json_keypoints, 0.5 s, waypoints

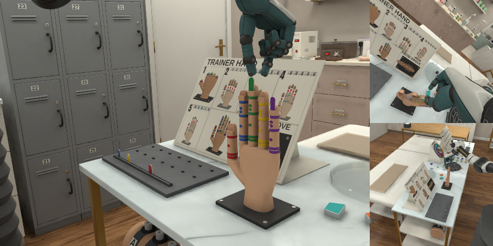R 492 -660 270, -10 1 -99, 99 -4 -10, 7, tips 15 31 124, 16 63 126, 6 43 74, -10 41 66, -21 39 60. Base. Camera 7 -1083 331, 58 78 -24, 80 -60 -5
{"arm": {"points": [504.6, -661.4, 389.7, 478.7, -659.5, 271.7, 505.8, -660.6, 268.9], "thumb": [14.8, 31.0, 124.2], "index": [15.9, 63.1, 125.9], "middle": [6.0, 43.5, 74.5], "ring": [-10.2, 40.6, 66.1], "little": [-21.1, 38.8, 59.6]}, "base": [0.0, 0.0, 0.000]}

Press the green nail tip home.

{"arm": {"points": [502.9, -661.2, 376.5, 477.5, -660.0, 258.4, 504.6, -661.2, 255.7], "thumb": [14.7, 31.2, 124.2], "index": [15.8, 62.9, 125.9], "middle": [6.0, 44.0, 74.1], "ring": [-10.3, 40.5, 65.4], "little": [-21.6, 38.8, 60.0]}}
